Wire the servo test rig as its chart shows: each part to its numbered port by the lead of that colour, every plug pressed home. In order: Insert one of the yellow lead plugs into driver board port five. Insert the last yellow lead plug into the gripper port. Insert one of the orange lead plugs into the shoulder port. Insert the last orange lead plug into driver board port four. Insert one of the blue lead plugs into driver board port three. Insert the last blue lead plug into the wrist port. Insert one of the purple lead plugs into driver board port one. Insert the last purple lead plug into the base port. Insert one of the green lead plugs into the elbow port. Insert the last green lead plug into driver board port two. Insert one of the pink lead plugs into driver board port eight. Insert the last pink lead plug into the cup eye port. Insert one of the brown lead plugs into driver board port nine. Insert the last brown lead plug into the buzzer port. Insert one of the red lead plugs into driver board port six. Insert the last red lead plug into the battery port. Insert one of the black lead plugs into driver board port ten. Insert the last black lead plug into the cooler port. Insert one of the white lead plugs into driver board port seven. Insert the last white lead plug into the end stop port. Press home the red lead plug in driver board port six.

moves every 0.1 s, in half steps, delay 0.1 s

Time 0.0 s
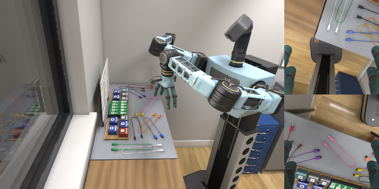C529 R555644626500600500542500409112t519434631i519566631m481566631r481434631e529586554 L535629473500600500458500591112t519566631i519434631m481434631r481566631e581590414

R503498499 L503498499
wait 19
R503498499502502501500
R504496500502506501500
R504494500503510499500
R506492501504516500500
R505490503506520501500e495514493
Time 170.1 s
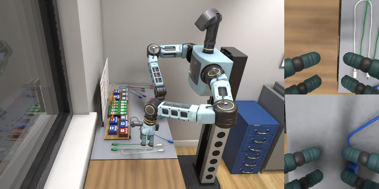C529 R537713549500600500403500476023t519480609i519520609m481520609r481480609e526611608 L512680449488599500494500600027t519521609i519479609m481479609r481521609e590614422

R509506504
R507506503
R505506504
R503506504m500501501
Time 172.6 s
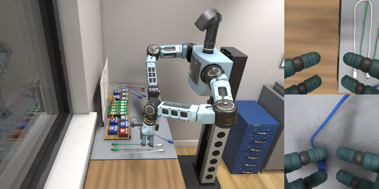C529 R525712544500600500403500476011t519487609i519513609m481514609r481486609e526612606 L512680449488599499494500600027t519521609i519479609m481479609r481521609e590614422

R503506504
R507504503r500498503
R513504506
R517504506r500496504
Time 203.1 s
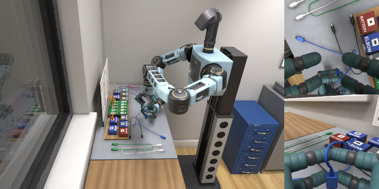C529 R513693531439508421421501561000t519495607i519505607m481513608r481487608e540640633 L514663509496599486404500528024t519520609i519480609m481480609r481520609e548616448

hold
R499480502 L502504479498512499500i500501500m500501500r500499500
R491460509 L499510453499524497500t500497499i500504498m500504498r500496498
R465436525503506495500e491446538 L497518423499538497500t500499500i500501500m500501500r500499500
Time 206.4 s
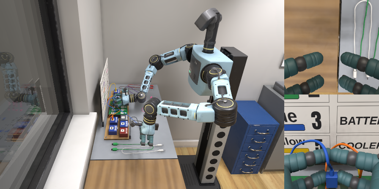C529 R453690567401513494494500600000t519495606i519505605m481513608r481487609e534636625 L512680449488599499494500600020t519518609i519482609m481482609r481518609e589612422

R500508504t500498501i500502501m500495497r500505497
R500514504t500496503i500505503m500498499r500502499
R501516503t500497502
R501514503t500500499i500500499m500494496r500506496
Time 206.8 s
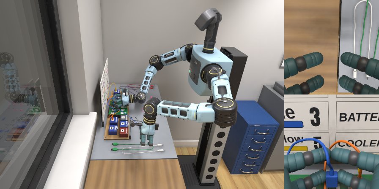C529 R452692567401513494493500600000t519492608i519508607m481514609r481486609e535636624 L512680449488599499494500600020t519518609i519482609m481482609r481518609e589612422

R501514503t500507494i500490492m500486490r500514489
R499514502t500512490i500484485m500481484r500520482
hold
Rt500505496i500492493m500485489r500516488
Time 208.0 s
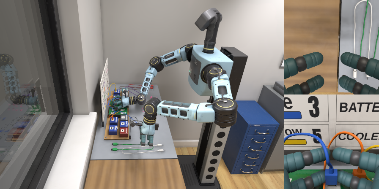C529 R453695567401513494494500600000t519493606i519507605m481513608r481488608e535638622 L512680449488599499494500600020t519518609i519482609m481482609r481518609e589612422

R499514502t500509493i500487489
R500514500t500509494i500488491r500516486
Ri500488491
Rt500509494i500487491
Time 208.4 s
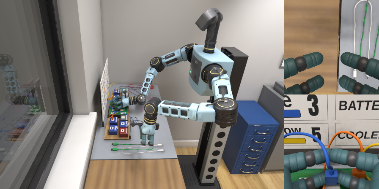C529 R453695567401513494494500600000t519495605i519504604m481512607r481490607e535639622 L512680449488599499494500600020t519518609i519482609m481482609r481518609e589612422

Rt500510493i500487490
hold
R500512500500500500500i500486489
hold
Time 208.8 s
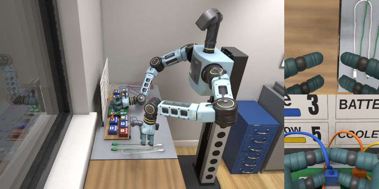C529 R453696567401513494494500600000t519495606i519504605m481512607r481489607e535639622 L512680449488599499494500600020t519518609i519482609m481482609r481518609e589612423

Rt500510492
Ri500486488
R502514501
R502518501
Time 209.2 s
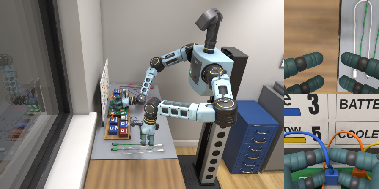C529 R453696567401513494494500600000t519495607i519504605m481512607r481488608e535639621 L512680449488599499494500600020t519518609i519482609m481482609r481518609e589612423

hold
hold
hold
Rr500518484
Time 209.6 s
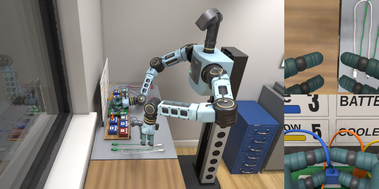C529 R453697567401513494494500600000t519495607i519504605m481513608r481488608e535640621 L512680449488599499494500600020t519518609i519482609m481482609r481518609e589612422

hold
hold
R501506503t500507494i500489491m500484488r500515487
R501502503t500498499i500501498m500494495r500506495
R501498503t500488502i500512503m500504500r500496500
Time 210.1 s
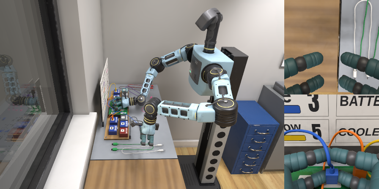C529 R453697567401513494494500600000t519495607i519504606m481513608r481488608e535640621 L512680449488599499494500600020t519518609i519482609m481482609r481518609e589612422

R502494501t500488502i500515504m500507501r500493501
R512490503t500489502m500507502r500493501
R524486505m500507502
R546480507r500498500
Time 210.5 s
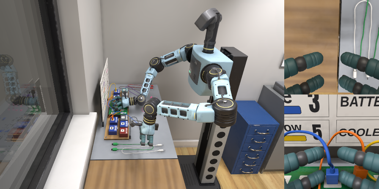C529 R453696567401514494494500600018t519483609i519516609m481517608r481482609e535639622 L512680449488599499494500600020t519518609i519482609m481482609r481518609e589612422

R564476505m500501500
R584474505m500499500e505486536
R595474506
R598472503495494491500
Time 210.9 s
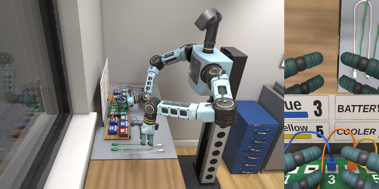C529 R463692568401513494494500600023t519480609i519519609m481521609r481480609e536637628 L512680449488599499494500600020t519518609i519482609m481482609r481518609e589612422

R596470500488486479500m500499500
R580474496480478464500
R563484490475470450500
R548492483474468443500
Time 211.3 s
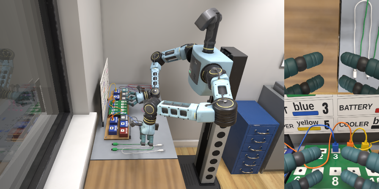C529 R480688568404524486487507599023t519480609i519519609m481520609r481480609e539632639 L512680449488599499494500600020t519518609i519482609m481482609r481518609e589612422

R542496478474468439500
R538500472474474434500
R538500467475480432500
R539502461477488433500
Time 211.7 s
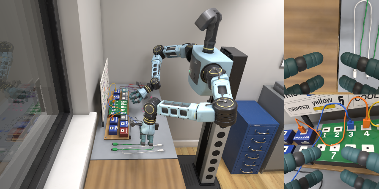C529 R488688564423552464476528593023t519480609i519519609m481520609r481480609e542622649 L512680449488599499494500600020t519518609i519482609m481482609r481518609e589612422

R538504454480498437500
R537510442488514438500
R537514433496530440500
R534518425508540442500
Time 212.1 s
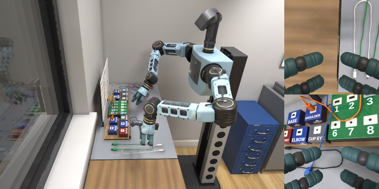C529 R495690556448573455490547588023t519480609i519519609m481520609r481480609e538614647 L512680449488599499494500600020t519518609i519482609m481482609r481518609e589612422

R529522423517546446500
R523526425525546448500
R519530429529542445500
R514536435531538446500
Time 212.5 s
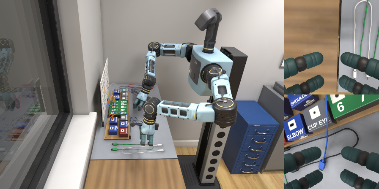C529 R500694543466590473528537589023t519480609i519519609m481519609r481480609e529613626 L512680449488599499494500600020t519518609i519482609m481482609r481518609e589612422

R511540441530534448500
R511542454525528459500
R509542469516520472500
R504532487509512486500
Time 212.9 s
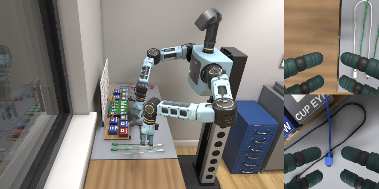C529 R502702532494600496555507583023t519480609i519519609m481519609r481480609e527619603 L512680448488599499494500600020t519518609i519482609m481482609r481518609e589612422

R504516497
hold
hold
hold
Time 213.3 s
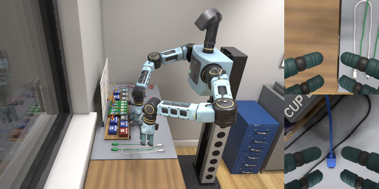C529 R503706530500600500559500581023t519480609i519519609m481519609r481480609e528622597 L512680449488599499494500600020t519518609i519482609m481482609r481518609e589612422

hold
R499506502506500510500
R496512503514500518500
R496516503519500525500
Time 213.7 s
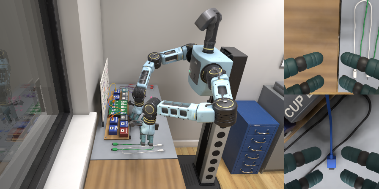C529 R503707530497600502559500581023t519480609i519519609m481519609r481480609e528622596 L512680449488599499494500600020t519518609i519482609m481482609r481518609e589612422

R498518504519500525500e508494460
R498522504513500520500
R501526503
R501524503
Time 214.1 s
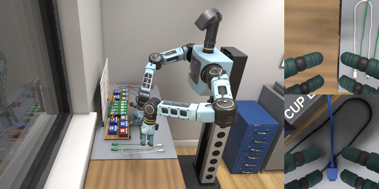C529 R502711530484598512559500581023t519480609i519519609m481519609r481480609e530622590 L512680448488599499494500600020t519518609i519482609m481482609r481518609e589612422

R503518504
R503510504500500500500
hold
hold
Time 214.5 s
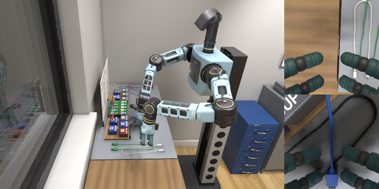C529 R502714531484598512559500580023t519480609i519519609m481519609r481480609e531624589 L512680449488599499494500600020t519518609i519482609m481482609r481518609e589612422

R502498501
hold
Rt500505500i500495500m500495500r500505500
hold
Rt500505500i500495500m500495500r500505500
Rt500505500i500495500m500495500r500505500
